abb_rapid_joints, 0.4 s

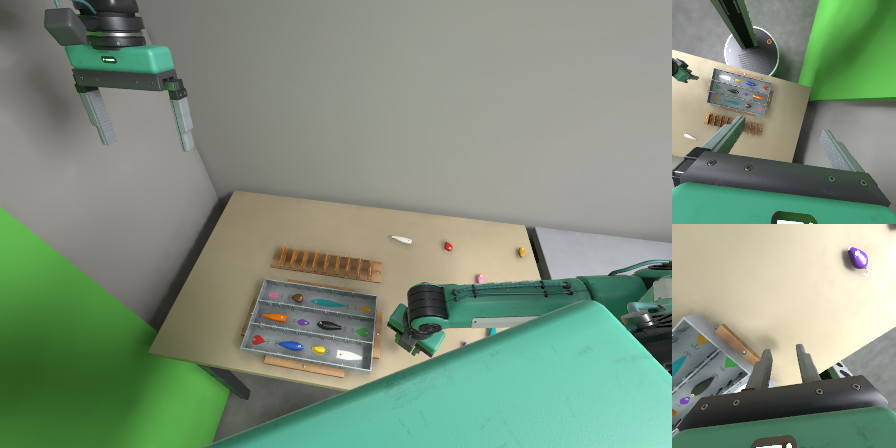R joints 19 60 -70 126 37 -75 -55, 299 -267 899, 0 0 -100, -85 -53 0, 35. L joints 132 15 -131 83 140 -89 22, 583 115 1380, -24 14 -96, 41 91 3, 110. Torso joints 862. Base. Head -19 50. Camera 128 -27 1648, 60 -21 -77, -32 -95 0
T_ROB_R: MoveAbsJ [18.8,59.9,-70.1,125.7,37.1,-74.9,-55.1], vmax, fine, tool0;
T_ROB_R: g_MoveTo 35.3;
T_ROB_L: MoveAbsJ [131.7,14.8,-131.1,83.1,140.0,-89.0,21.6], vmax, fine, tool0;
T_ROB_L: g_MoveTo 110.0;
Set_torso [862.4];
Set_base [0.0,0.0,0.0];
Set_head [-18.9,50.4];

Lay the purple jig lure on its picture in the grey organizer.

T_ROB_R: MoveAbsJ [18.1,76.3,-75.6,125.5,38.8,-58.0,-89.7], vmax, fine, tool0;
T_ROB_L: MoveAbsJ [131.7,14.8,-131.1,83.0,140.0,-89.0,21.6], vmax, fine, tool0;
